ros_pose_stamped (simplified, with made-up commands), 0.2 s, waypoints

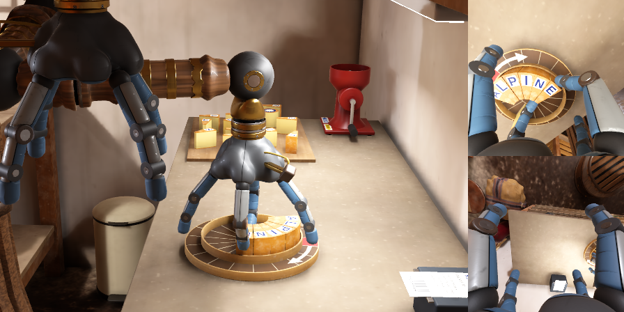R 757 -201 310, 0 0 -100, 0 100 0, 195, tips 0 -110 179, 109 0 179, 0 109 179, -109 0 179. L 683 194 65, 0 1 -100, 50 -87 -1, 56, tips 0 38 179, 116 0 176, 0 -38 178, -115 0 177. Base. Camera 1370 -680 573, -60 73 -31, 77 64 1
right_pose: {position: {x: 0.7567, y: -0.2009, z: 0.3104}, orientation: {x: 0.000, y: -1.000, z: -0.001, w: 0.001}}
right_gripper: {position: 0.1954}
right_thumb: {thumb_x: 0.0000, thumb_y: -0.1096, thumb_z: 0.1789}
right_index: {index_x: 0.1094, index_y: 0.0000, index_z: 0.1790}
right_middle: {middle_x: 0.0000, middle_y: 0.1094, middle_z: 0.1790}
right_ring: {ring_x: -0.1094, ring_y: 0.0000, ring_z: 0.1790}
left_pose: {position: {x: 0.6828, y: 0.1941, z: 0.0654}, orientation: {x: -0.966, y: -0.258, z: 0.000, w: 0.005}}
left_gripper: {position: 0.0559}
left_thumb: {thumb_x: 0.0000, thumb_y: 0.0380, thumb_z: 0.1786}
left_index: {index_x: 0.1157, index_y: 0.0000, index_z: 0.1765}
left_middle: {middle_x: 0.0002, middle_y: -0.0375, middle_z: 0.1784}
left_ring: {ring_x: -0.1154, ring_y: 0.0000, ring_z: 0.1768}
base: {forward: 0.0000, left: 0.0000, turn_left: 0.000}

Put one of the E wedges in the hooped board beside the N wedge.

right_pose: {position: {x: 0.7567, y: -0.2004, z: 0.3104}, orientation: {x: 0.000, y: -1.000, z: 0.000, w: 0.001}}
left_pose: {position: {x: 0.6832, y: 0.1946, z: 0.0660}, orientation: {x: -0.966, y: -0.258, z: 0.004, w: 0.003}}
left_gripper: {position: 0.0651}
left_thumb: {thumb_x: 0.0000, thumb_y: 0.0425, thumb_z: 0.1786}
left_index: {index_x: 0.1177, index_y: 0.0000, index_z: 0.1755}
left_middle: {middle_x: 0.0003, middle_y: -0.0435, middle_z: 0.1787}
left_ring: {ring_x: -0.1187, ring_y: 0.0000, ring_z: 0.1757}
base: {forward: 0.0002, left: 0.0002, turn_left: -0.001}
